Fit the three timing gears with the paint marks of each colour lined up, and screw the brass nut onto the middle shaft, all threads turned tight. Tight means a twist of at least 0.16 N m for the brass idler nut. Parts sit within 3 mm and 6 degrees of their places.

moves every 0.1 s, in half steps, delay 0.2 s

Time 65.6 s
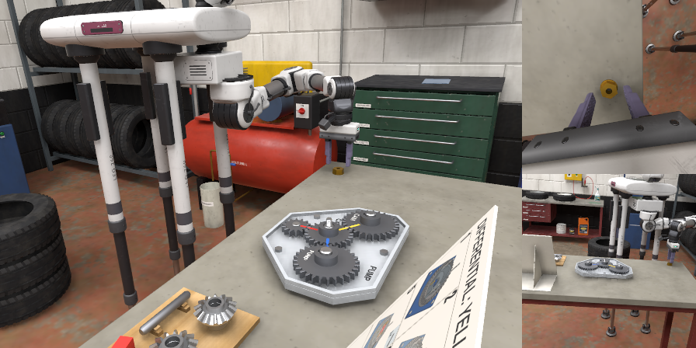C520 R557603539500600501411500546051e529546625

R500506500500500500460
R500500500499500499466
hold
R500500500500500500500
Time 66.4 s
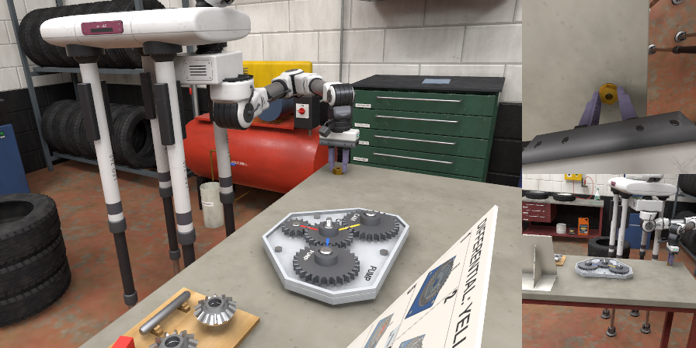C520 R557606539500600500411500546029e529547625

R501478499
R500456492
R491438462
R483432427500502500500e557460444
R476438396500506500500e579452415
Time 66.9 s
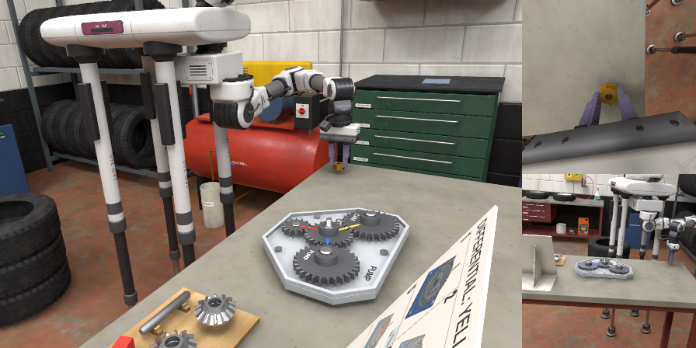C520 R556597535500600500411500546029e530543623

R474448381500508500500e585454399
R472458374500508500500e583456384
R472462371500506500500
R471468370499508501500
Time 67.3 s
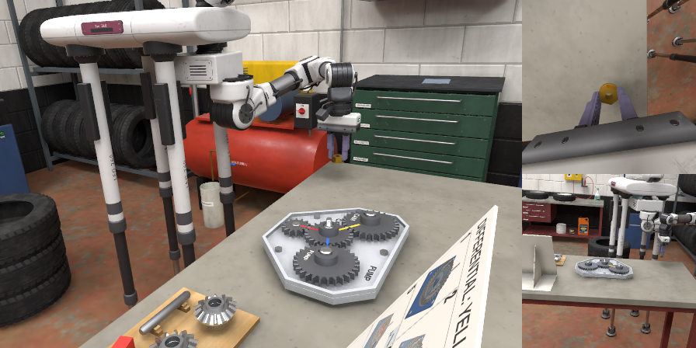C520 R550587511500600501414500550029e547534603

R469472368499508501500
R469474368500508500500e543474365
R469478368499508499500
R471482367499508499500
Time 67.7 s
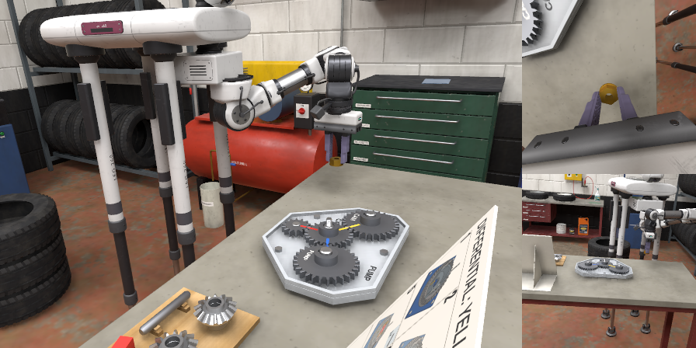C520 R544581484500600501416499555029e557526576

R471484367497508500500
R471488367499508501500e502496363
R471494367499508499500e493504363
R472500365499506499500
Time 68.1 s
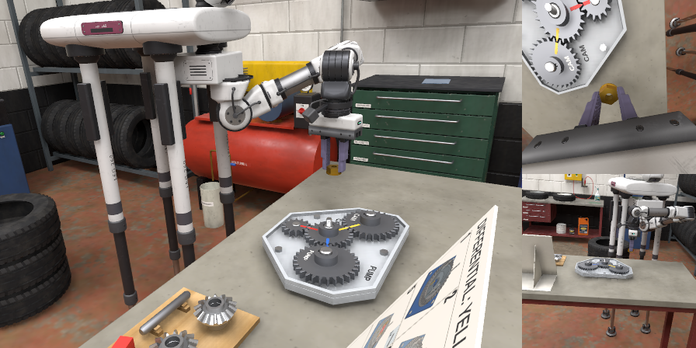C520 R538578457499600501420499560029e560523548

R472506368499506499500
R477518386
R482528410499504499500
R492532447
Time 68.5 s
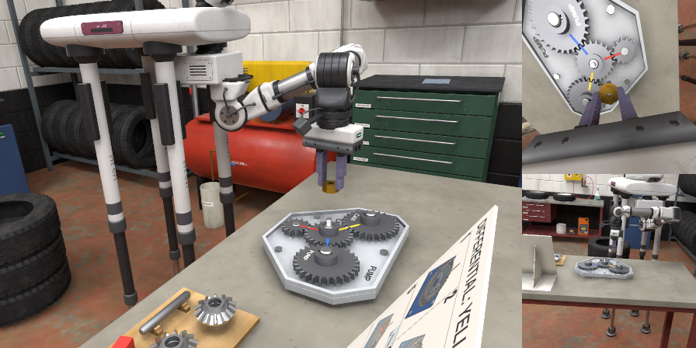C520 R533579435500600501422499562029e555525521

R498530476
R503522494
R503514500
hold
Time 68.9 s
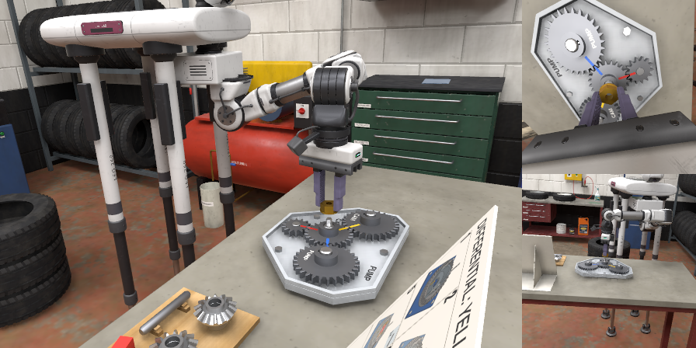C520 R531585427500600500422500563029e553528514

hold
hold
hold
R501504501
R500510503
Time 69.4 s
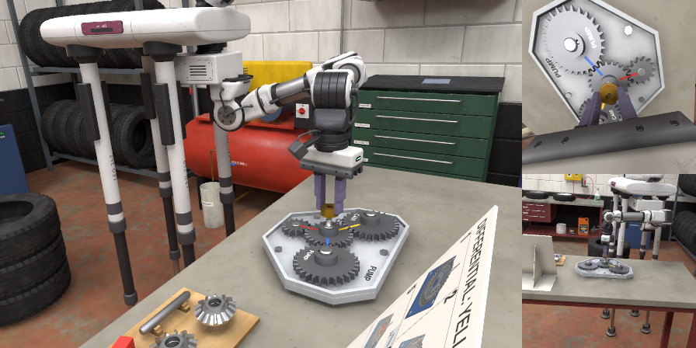C520 R532586427500600500422500563029e553528514

R499512501
R500510500
R500510500
R500510500
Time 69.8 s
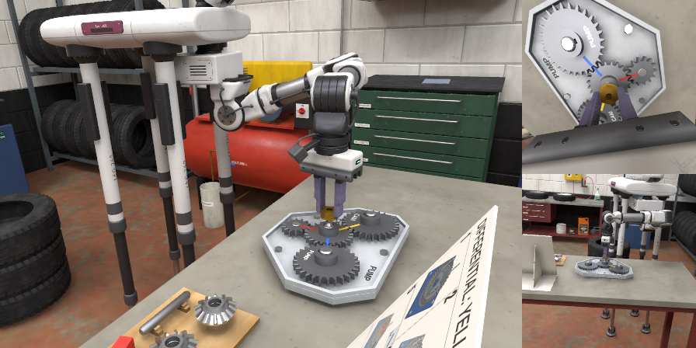C520 R532588428500600500422500563029e554529515

R500510500
R500510500
R500510500
R501510501
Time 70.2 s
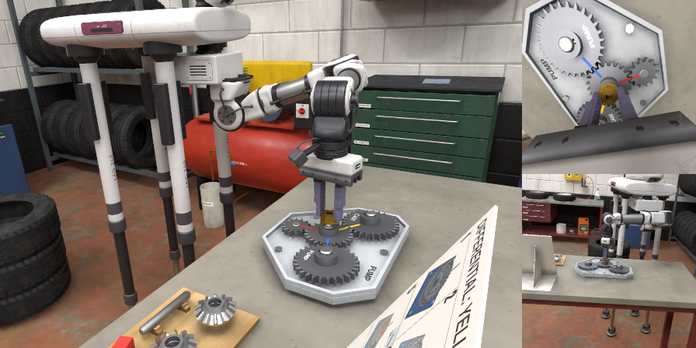C520 R531590427500600500422500563029e554530514

hold
hold
R501508501500546500500
R501508501500590500500
R501508501500616500500
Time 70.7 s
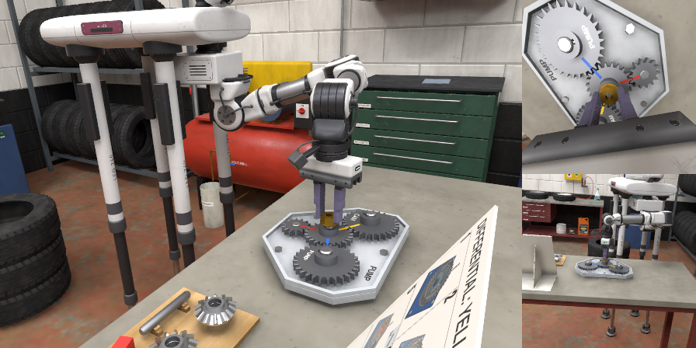C520 R531590427500600500423500564029e554531514

R501508501500618500500
R503508503500620500500e510532501
R503508503500618500500
R503508503500618500500
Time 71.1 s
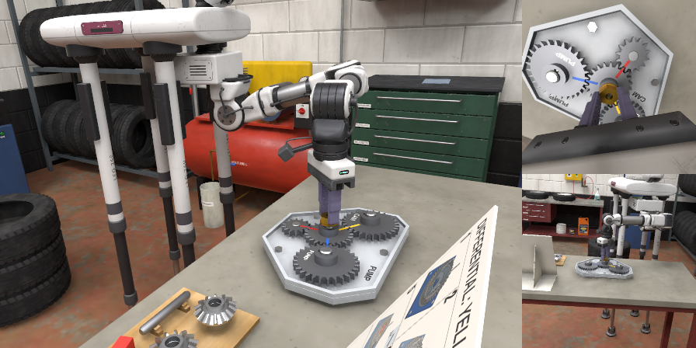C520 R531590427500600500491500600029e555535514

R503508503499618501500
R503508503499620501500
R503508503500620500500
R503508503500618500500
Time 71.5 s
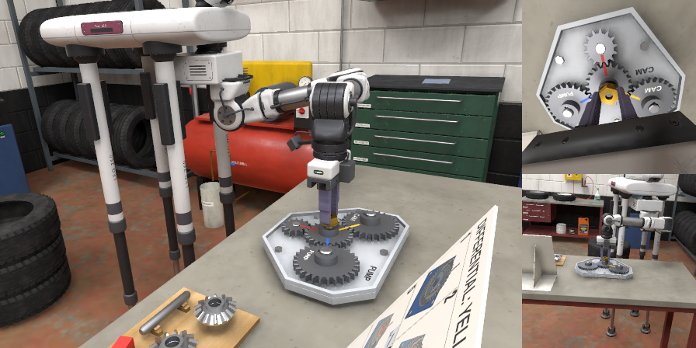C520 R531591428500600500574500568029e556539514

R503508503500618500500
R504508501500618500500
R504508501500620500500
R504508501500620500500
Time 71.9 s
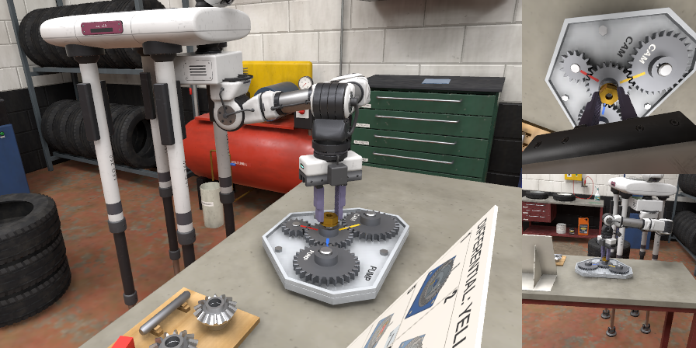C520 R531591428500600500600500503029e557542514

R504508501500618500500
R504508501500618500500
R503508500500618500500
R503508500500618500500e503522500
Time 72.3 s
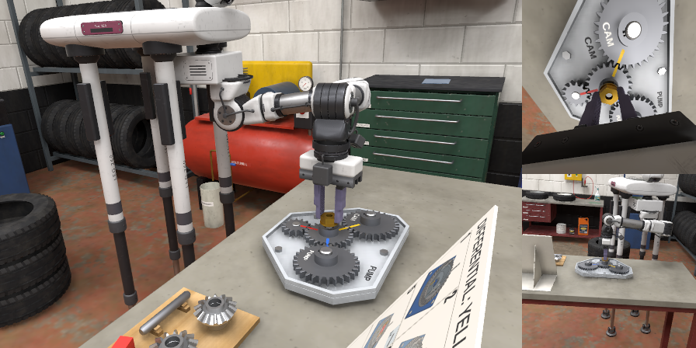C520 R532591428500600500570500429029e557545513

R503508500500618500500
R503508500500620500500
R503508500500620500500
R503508500500618500500
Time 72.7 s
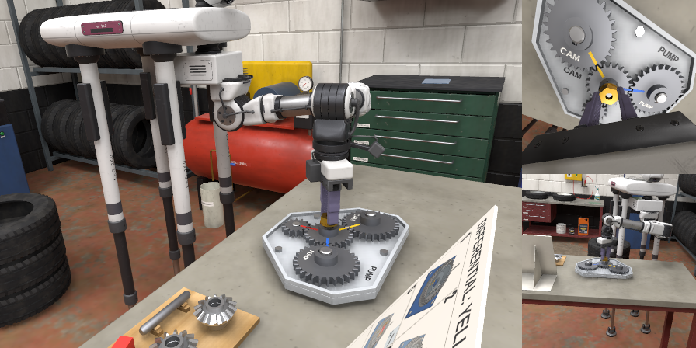C520 R532591427500600500496500400029e557547512

R503508500499618501500
R503508500499618501500
R503508500500620500500
R501506501500620500500
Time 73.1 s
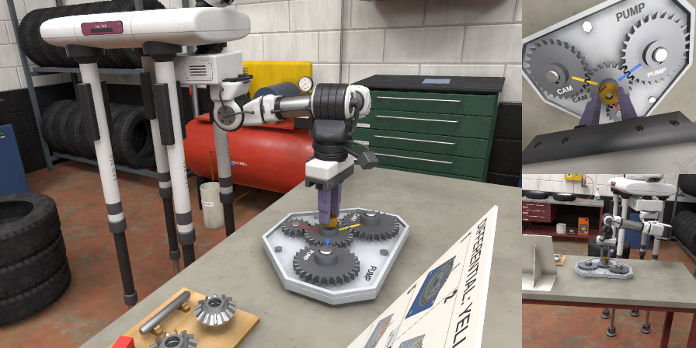C520 R532591427500600500424500435029e557549512

R501506501500612500500
R501506501500572500500
R501506501500530500500
hold
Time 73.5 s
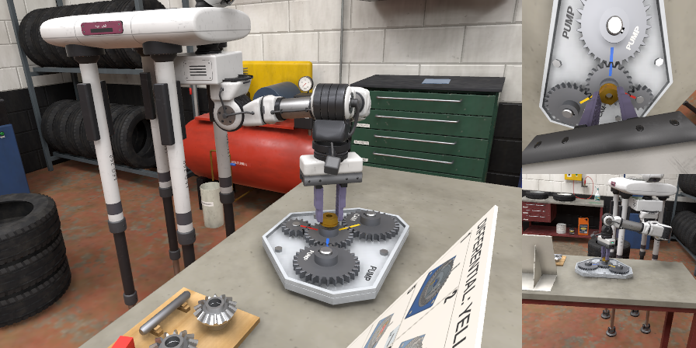C520 R531591427500600500400500507029e557550512

hold
R500500500
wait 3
R500500500500500500513
hold
hold
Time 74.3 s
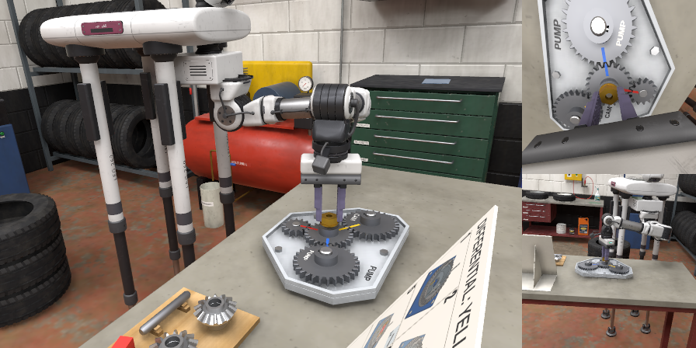C520 R531591427500600500401500512029e557550512

hold
R500500500500496500500
R501500501500462500500
R501502501500416500500
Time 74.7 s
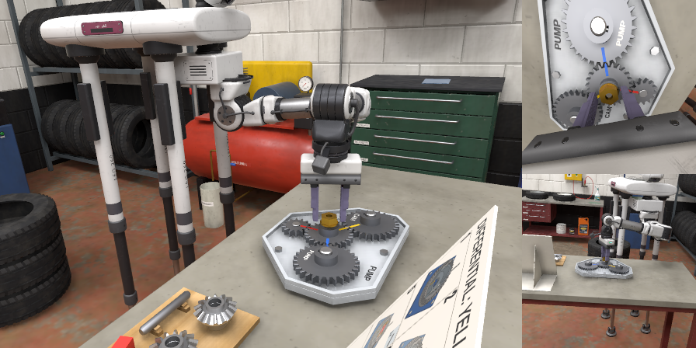C520 R531591427500600500401500511042e557550512

R501502501500384500500
R501500501500376500500
R501500501500374500500
R500500500501374501500
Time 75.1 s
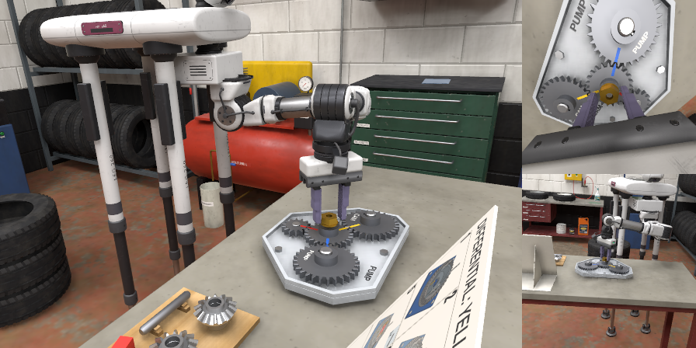C520 R532591428500600500411500455042e557548512

R500500500501374501500e500498500
R500500500500376500500
R500500500500376500500
R500500500500374500500
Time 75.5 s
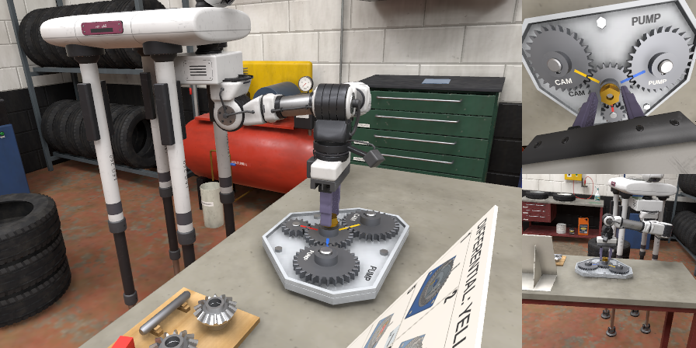C520 R532591428499600500478500403042e557546513

R500500500500374500500
R500500500500374500500
R500500500500374500500
R500500500500374500500
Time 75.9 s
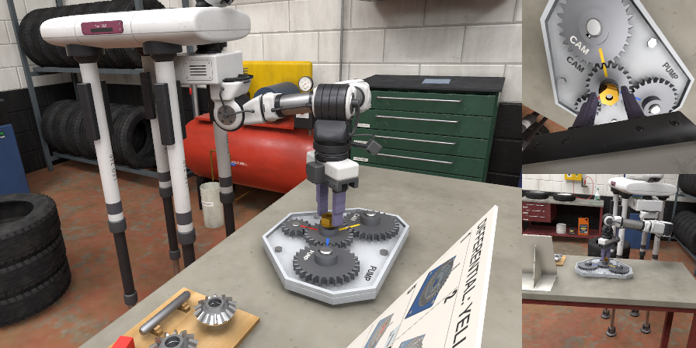C520 R532591428500600500560500420042e557543514

R500500500500376500500
R500500500500376500500
R500500500500374500500
R500500500500374500500e497488500
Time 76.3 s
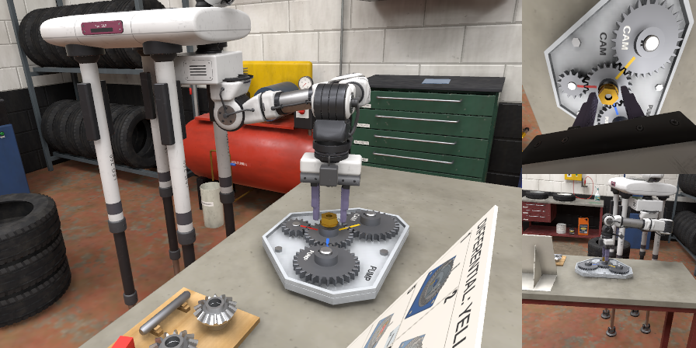C520 R532591428500600500600500494042e557540514

R500500500500374500500
R500502500501376501500
R500500500501376501500
R500498500500374500500
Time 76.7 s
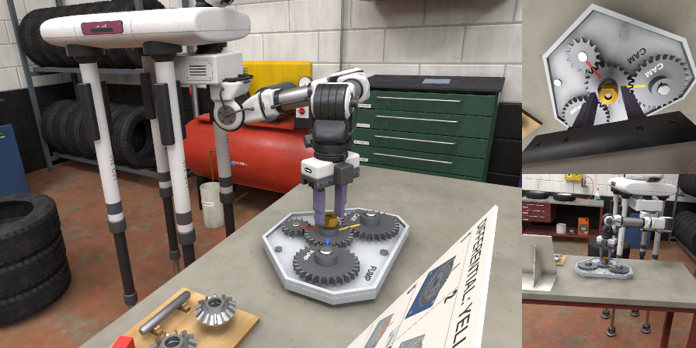C520 R532591428500600500568500573042e556536514

R500500500500374500500
R500500500501378499460
R500500500500414500460
R500498500500460500460
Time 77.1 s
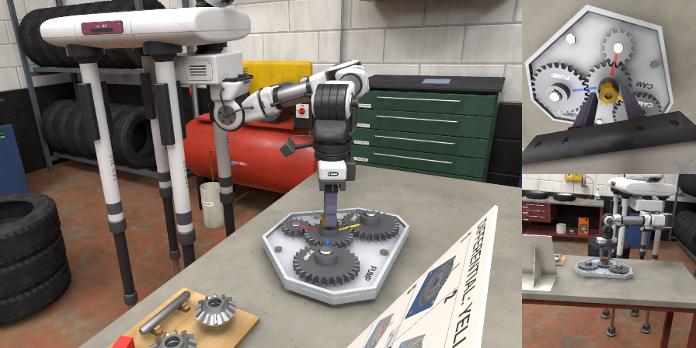C520 R532591428500600500488500599042e554531515

hold
R500500500500500500469
hold
R500500500500504500500
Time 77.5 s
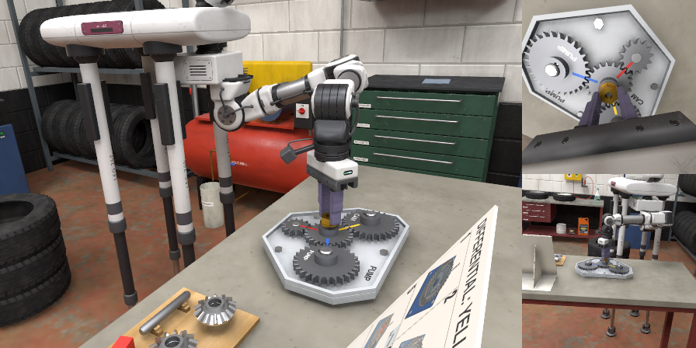C520 R532591428500600500461500592029e554530515

R500500500500536500500
R500500500500580500500
R500500500500608500500
R500500500500616500500
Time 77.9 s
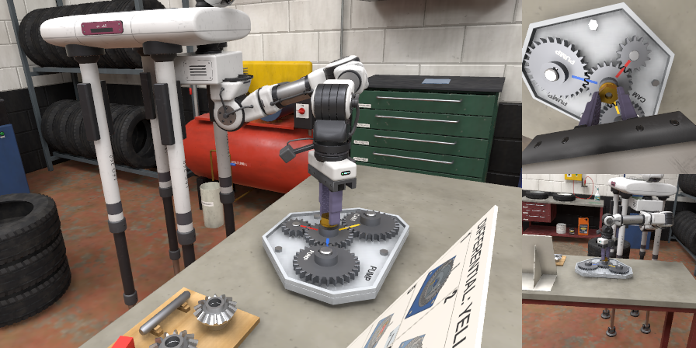C520 R532591428500600500495500600029e555532515

R499500501500616500500
R500500503500618500500
R500500503500618500500
R500500503500618500500
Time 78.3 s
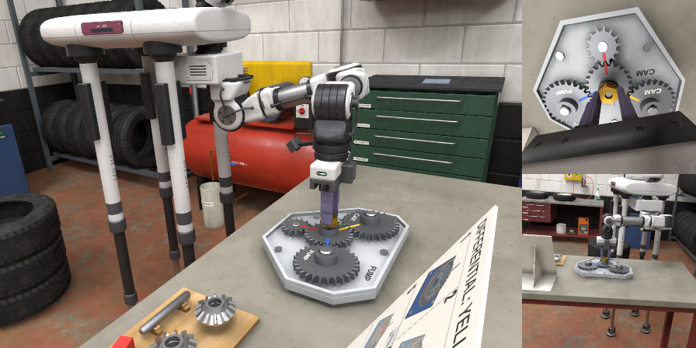C520 R532591427500600500562500579029e556536514

R500500503500616500500
R500500503500616500500
R502500504499616501500
R502500504499618501500e506526500
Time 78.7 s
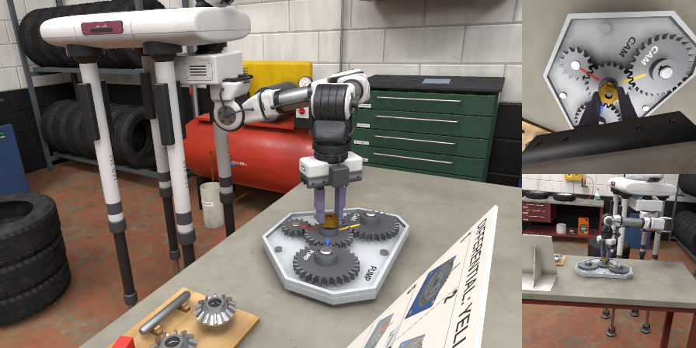C520 R532591427500600500600500509029e556539513

R502500504500618500500
R503500503500616500500
R504500504500616500500
R504500504500616500500
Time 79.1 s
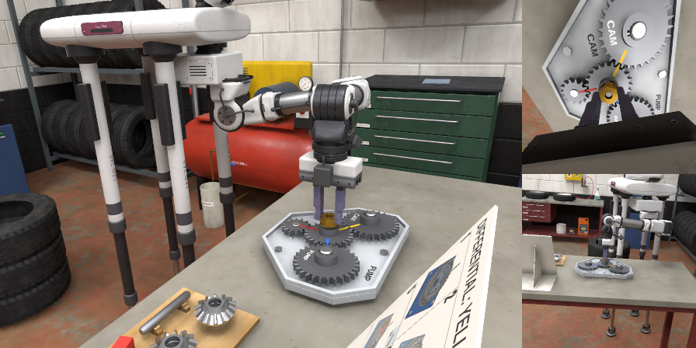C520 R531591427500600500575500434029e557543513

R504500504500616500500
R506500503500616500500
R506500503500618500500
R504500501499618501500
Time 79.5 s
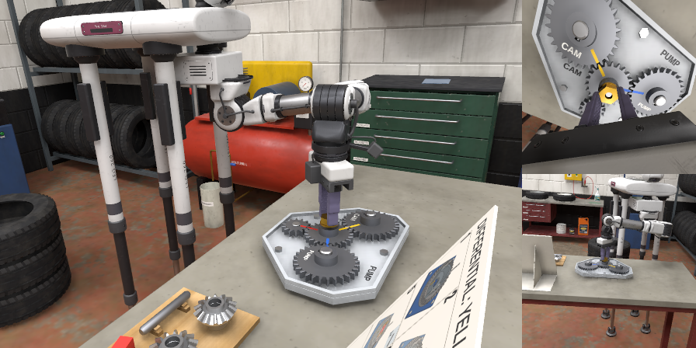C520 R531591427500600500504500400029e557546513

R504500501499616501500
R506500500500616500500
R506500500499616499500
R506500500497616500500
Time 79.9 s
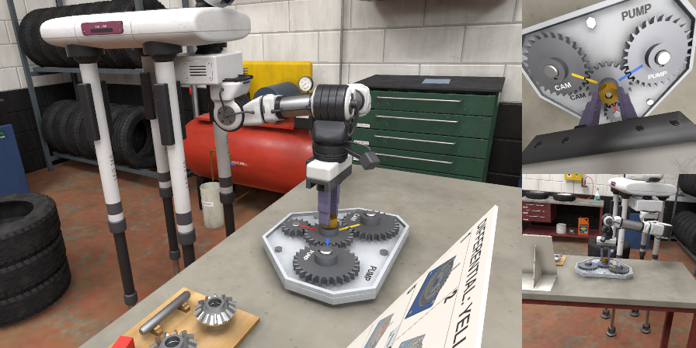C520 R531591428499600501423500436029e557548512

R506500500497616500500
R504500498497614500500
R504500498500580500500
R503500500500536500500
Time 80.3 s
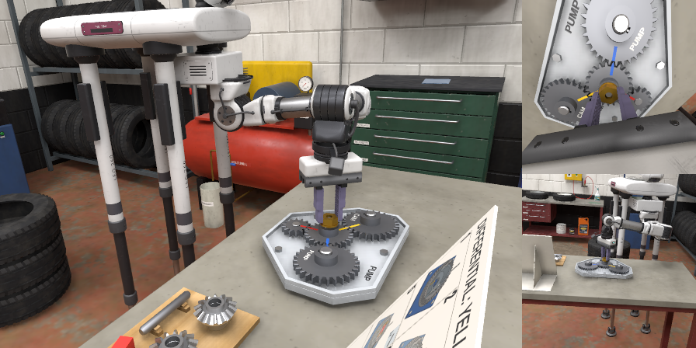C520 R531591428500600501400500501029e557549512

hold
hold
R501500499500500500513
hold
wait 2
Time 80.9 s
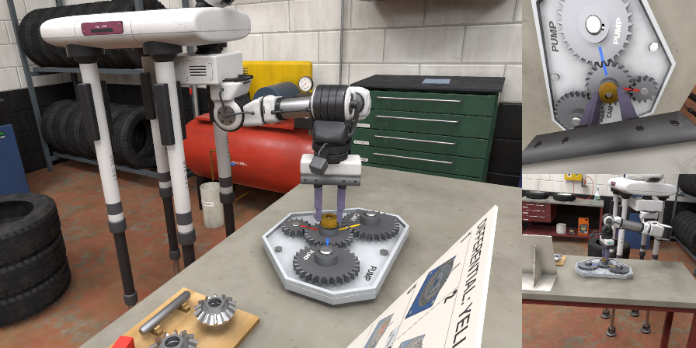C520 R532591428500600501402500518029e557549512

hold
R500500500
R500500500500496500500
R500500500500460500500e502504504
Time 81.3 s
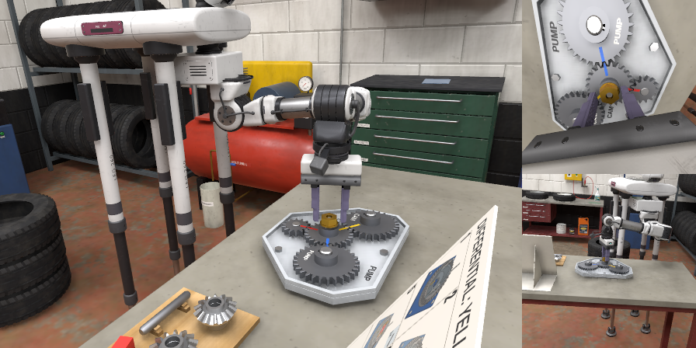C520 R532591428500600501402500518042e557549512

R500500500500414500500
R500500500500384500500
R500500500500376500500
R500500500500374500500
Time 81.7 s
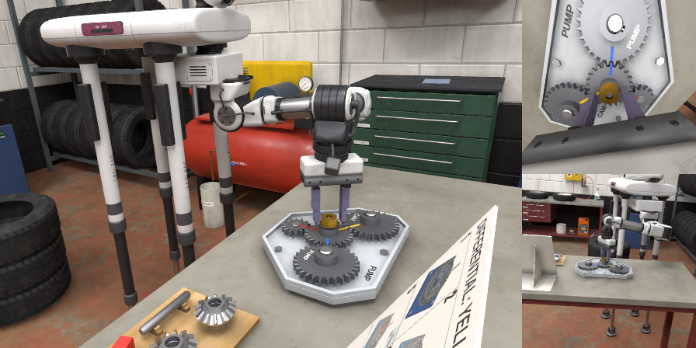C520 R532591428500600500405500470042e557549512

R500500500500374500500e500496500
R500500500500374500500
R500500500500374500500
R500500500500374500500
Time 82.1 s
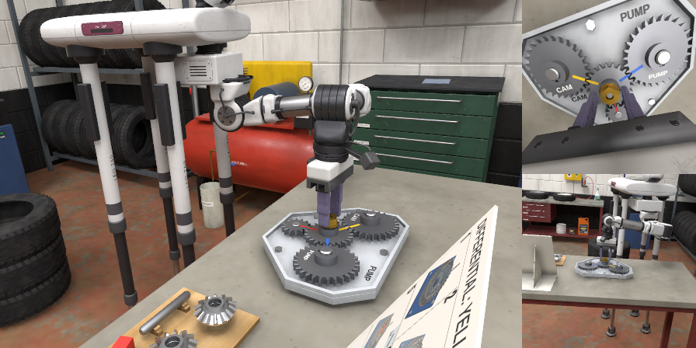C520 R532592428500600500462500407042e557547513

R500500500500376500500
R500500500501376501500
R500498500501374501500
R500500500500374500500
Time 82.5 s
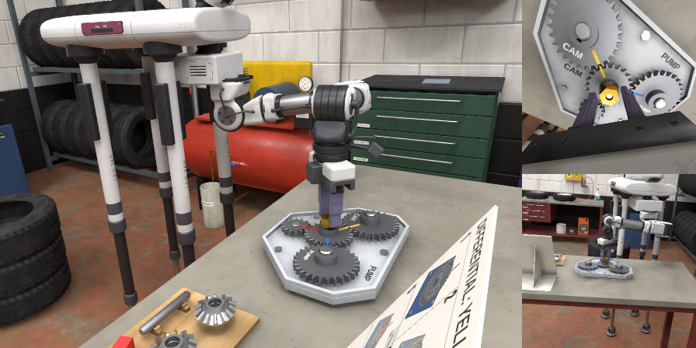C520 R532591428499600500556501417042e557544513

R500500500500374500500e500492503
R500500500500376500500
R500500500500374500500
R500500500501374499500
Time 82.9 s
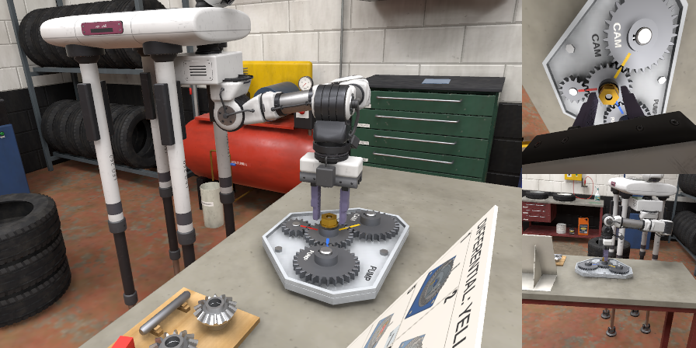C520 R532591428500600500599500489042e557542514

R500500500500374500500
R500500500500376500500
R501500501500376500500
R500500500500374500500
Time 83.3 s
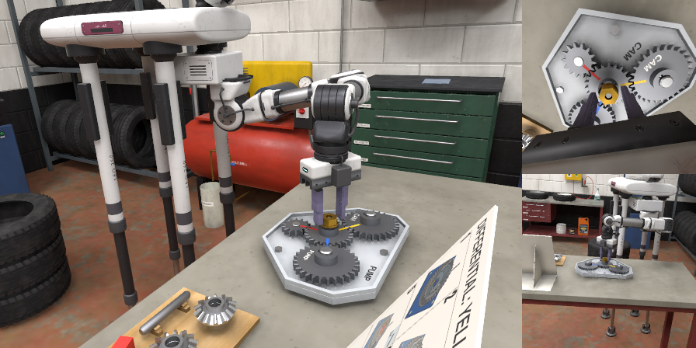C520 R532591428500600500579500561042e556538514

R500500500500374500500
R500500500500374500500
R500498500501378501460e494482500
R500500500501414501460
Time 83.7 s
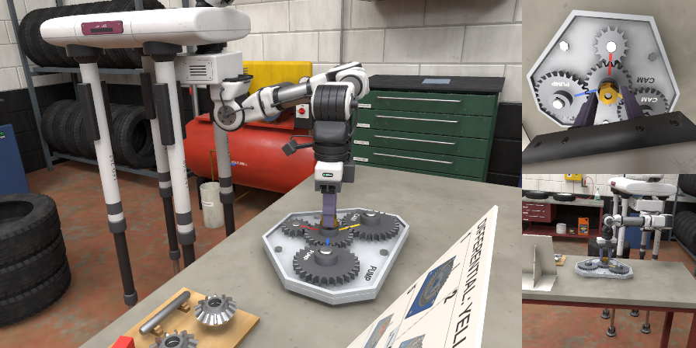C520 R532591428500600500493500600042e555533515

R500500500500460500460
hold
R500500500500500500462
hold
